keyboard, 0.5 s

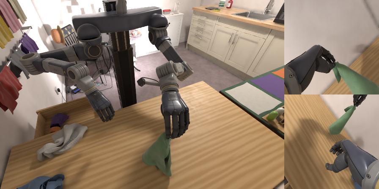R -191 516 432, 0 100 0, 76 0 -65, 44, tips 15 17 124, 21 76 125, 4 76 125, -13 77 122, -28 79 109. L 77 383 230, 1 81 -59, -1 59 81, 0, tips 16 -42 123, 21 -55 125, 4 -54 124, -13 -51 122, -28 -53 109. Base. Camera 1449, -2 67 74, 100 3 0

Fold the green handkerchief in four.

R> a1 f1 L> d4 f58 w98 i6 q1
